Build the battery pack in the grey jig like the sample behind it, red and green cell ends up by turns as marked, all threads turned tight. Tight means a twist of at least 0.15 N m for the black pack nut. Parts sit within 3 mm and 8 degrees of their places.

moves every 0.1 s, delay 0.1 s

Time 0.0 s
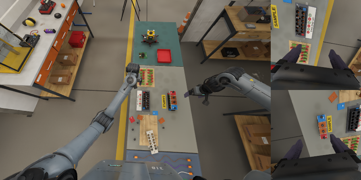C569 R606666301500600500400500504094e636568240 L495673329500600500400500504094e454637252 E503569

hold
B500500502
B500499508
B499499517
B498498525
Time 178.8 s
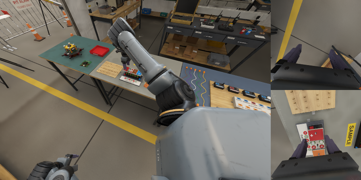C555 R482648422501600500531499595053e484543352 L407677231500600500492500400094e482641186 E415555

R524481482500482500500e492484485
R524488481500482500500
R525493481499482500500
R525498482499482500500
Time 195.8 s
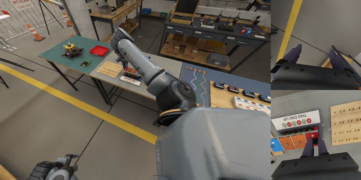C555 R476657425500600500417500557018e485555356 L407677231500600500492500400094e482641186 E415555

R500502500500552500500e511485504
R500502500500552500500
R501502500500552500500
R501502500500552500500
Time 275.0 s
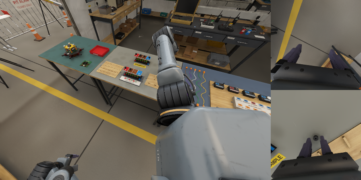C555 R572672430500600500561500421031e538561374 L407678231500600500492500400094e482641187 E415555

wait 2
R500507500
R499514499500501499500
R499515499
R500512500
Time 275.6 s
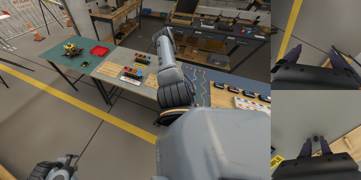C555 R572676429501600500560500420031e539563374 L407678231500600500492500400094e482641186 E415555

R500506500
R500502500
hold
R500500500500500500469
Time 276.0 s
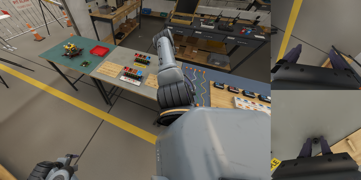C555 R572678429501600500560500420031e539564375 L407678231500600500492500400094e482641186 E415555

hold
hold
hold
hold
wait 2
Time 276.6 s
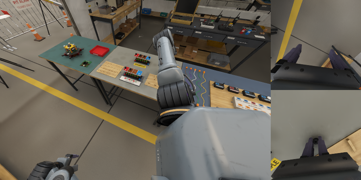C555 R572678429501600500560500420018e539564375 L407678231500600500492500400094e482641186 E415555

hold
R500488500
R498476499500499500500
R487472499500494500500
R476474495499488500500
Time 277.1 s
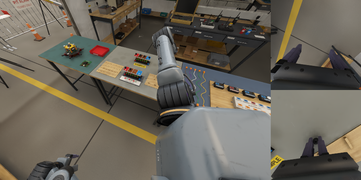C555 R571672429501600501562500421018e535558374 L407678231500600500492500400094e482641187 E415555

R468480493499484500500
R466487493499483500500
R465489493499483500500
R465489493500483500500
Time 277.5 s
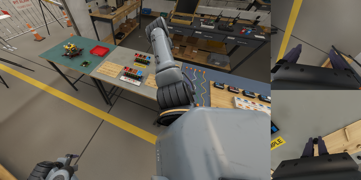C555 R557664426501600500579499438018e524549371 L407678231500600500492500400094e482641186 E415555

R465489493500483501500
R465489492500483501500
R465489492500483500500
R465489493500483500500
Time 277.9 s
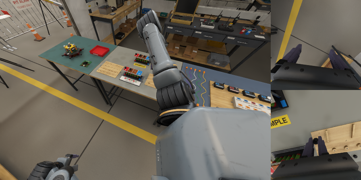C555 R541659423500600500592500461018e512543367 L407678231500600500492500400094e482641186 E415555

R465489493499483500500
R466489493499483500500
R465489493500482500500
R465489493500482500500
